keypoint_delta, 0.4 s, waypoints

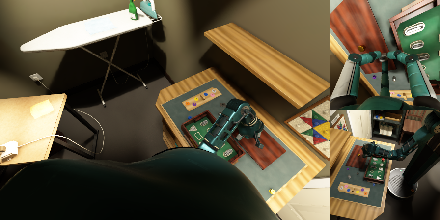R 394 661 249, 21 98 -1, -89 20 40, 18, tips 0 -19 151, 13 8 151, -14 8 151. Base. Camera 765, 0 86 52, 100 0 0

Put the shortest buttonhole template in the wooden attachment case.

R393502543490503511518496504t500504498i497497498m505496497 B500500499
